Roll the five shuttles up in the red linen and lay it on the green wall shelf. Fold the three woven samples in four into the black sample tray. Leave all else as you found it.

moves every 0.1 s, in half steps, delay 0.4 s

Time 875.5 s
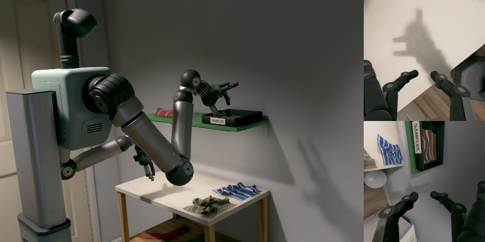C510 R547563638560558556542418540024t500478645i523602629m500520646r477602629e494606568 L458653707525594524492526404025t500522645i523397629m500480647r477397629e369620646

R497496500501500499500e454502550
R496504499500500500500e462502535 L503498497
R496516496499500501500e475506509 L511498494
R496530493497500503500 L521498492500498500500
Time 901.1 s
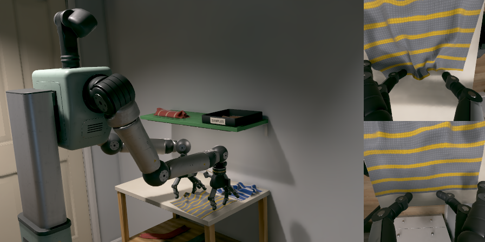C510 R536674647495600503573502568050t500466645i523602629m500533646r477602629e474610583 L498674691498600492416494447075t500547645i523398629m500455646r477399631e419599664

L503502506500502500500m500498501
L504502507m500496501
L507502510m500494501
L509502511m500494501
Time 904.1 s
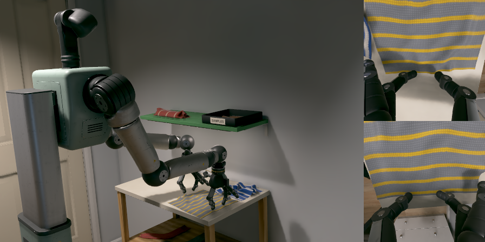C510 R535674648495600503576502565050t500466645i523602629m500533646r477602629e474610583 L504670696500600494418497443044t500533644i523399631m500471646r477402633e423595667

R497502500 L491502489500494500500
R497504500 L491508492r500496496
R497504500 L493516493r500499499
R500504500 L494516495
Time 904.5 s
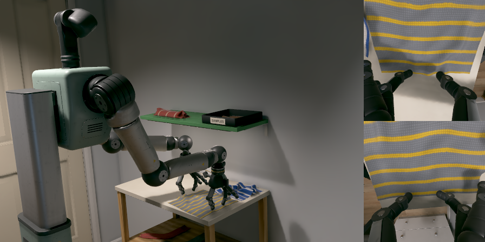C510 R535674648495600503576502565050t500466645i523602629m500533646r477602629e474611583 L502670693502600495422498438049t500534645i523398629m500467647r477401633e419599664

L497512497r500497497
R499502499 L497510500r500497498
L497506500
Lr500499499
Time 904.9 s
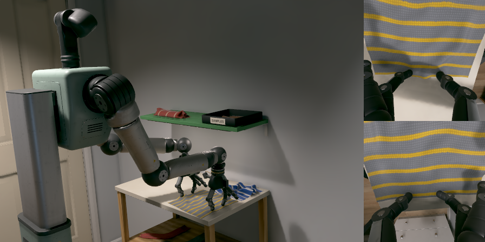C510 R534675648495600503576502565050t500466645i523602629m500533646r477602629e474610584 L501673692501600495423498437050t500534645i523398629m500467647r477399631e419600664

hold
hold
R499500499501502499500t500502500m500498500 Lt500497500m500502500
R499500499503502497500t500505500m500496500 Lt500495500m500504500
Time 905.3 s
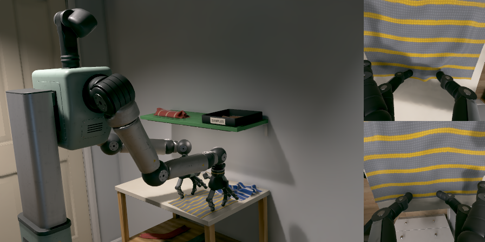C510 R534676648495600503576502565050t500466645i523602629m500533646r477602629e474610584 L501674692502600495423498437049t500534645i523398629m500468646r477397629e419600664

Rm500496500
Rt500505500m500496500 Lt500495500m500504501
Rt500505500m500496500 Lt500495500m500504501
Rt500505500m500496500 Lt500495500m500504500
Rt500505500m500496500 Lt500495500m500505500
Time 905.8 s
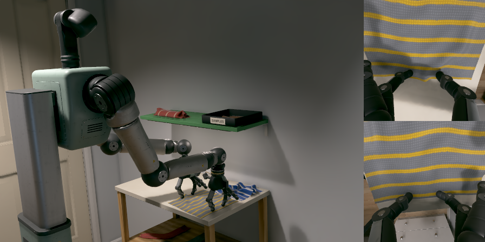C510 R534676648496600504577500564046t500467645i523602629m500531646r477602629e473611583 L501674692502600495423499437045t500532645i523398629m500469646r477397629e418600664

R499500501500500500500t500505500m500496500 L497502497t500495500m500505500
Rt500505500m500496500 Lt500495500
R500500500500500500500t500505500m500496500 Lt500495500m500504500
Rt500505500m500496500 Lt500495500m500504500
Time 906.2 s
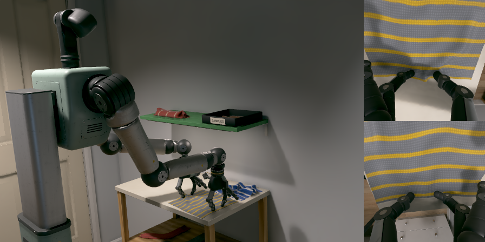C510 R534676648496600504577501564038t500471645i523602629m500527646r477602629e473611583 L501674692502600495423499437037t500527645i523398629m500473646r477397629e419600664

R499500499500500500500t500505500m500496500 L496502499499500501500t500495500m500504500
R499500499499500501500t500505500m500496500 Lt500495500m500504500
Rt500505500m500496500 L497502497499500501500t500495500m500504501
Rt500505500m500496501 Lt500495500m500504501
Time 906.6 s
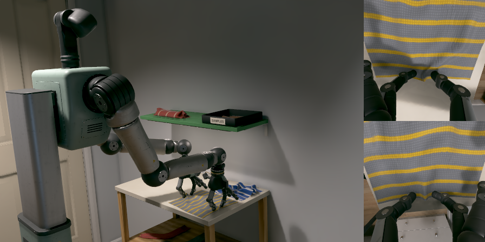C510 R535676648496600503577501564030t500475645i523602629m500522646r477602629e474611583 L501674692502600495423498437027t500521645i523398629m500477646r477397629e419600664

Rt500505500m500496501 Lt500495500m500504500
R497500500499498501500t500505500m500496500 L497502497499500501500t500495500m500505500
Rt500505500m500495500 Lt500495500m500505500
R499502499499500501500t500505500m500495500 Lt500495500m500504500
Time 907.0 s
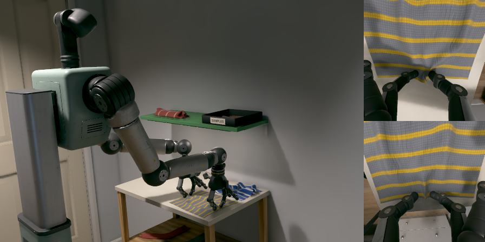C510 R535676648495600503577502564021t500479645i523602629m500518646r477602629e474610584 L501674692501600495423497436017t500516645i523398629m500481646r477397629e419599664

Rt500505500m500496500 Lt500495500m500504500
Rt500506500m500496500 Lt500495500m500504500
Rm500496500 L496502499t500495500m500504500
Rt500506499m500495500 Lt500495500m500505500
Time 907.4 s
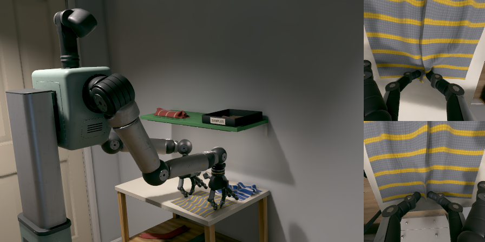C510 R534676648494600502576503565011t500485645i523602629m500513646r477602629e474610584 L501674692501600494423497436007t500511645i523398629m500487646r477397629e420599664

Rt500506499m500495500 Lt500496500m500506500
Rt500506499m500495500 Lt500495498m500507498
Rt500502499m500498499 Lt500486493i500504504m500520491r500504503
R499502501t500511495i500497503m500486493r500499501 Lt500478488i500506505m500530483r500506505
